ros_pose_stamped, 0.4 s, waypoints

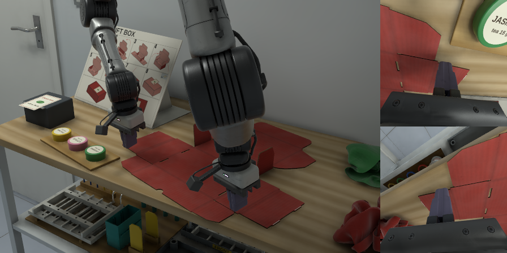R 188 -244 895, 13 1 -99, -34 94 -4, 0. L 14 130 894, 9 9 -99, -50 86 4, 0. Base. Camera -170 -1025 1472, 27 87 -42, 95 -30 0
right_pose: {position: {x: 0.1880, y: -0.2437, z: 0.8945}, orientation: {x: -0.175, y: 0.982, z: -0.007, w: 0.066}}
right_gripper: {position: 0.0000}
left_pose: {position: {x: 0.0139, y: 0.1304, z: 0.8944}, orientation: {x: -0.260, y: 0.963, z: 0.034, w: 0.056}}
left_gripper: {position: 0.0000}
base: {forward: 0.0000, left: 0.0000, turn_left: 0.000}

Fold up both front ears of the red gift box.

right_pose: {position: {x: 0.1879, y: -0.2429, z: 0.8825}, orientation: {x: -0.175, y: 0.982, z: -0.007, w: 0.066}}
left_pose: {position: {x: 0.0153, y: 0.1301, z: 0.8824}, orientation: {x: -0.260, y: 0.963, z: 0.034, w: 0.056}}
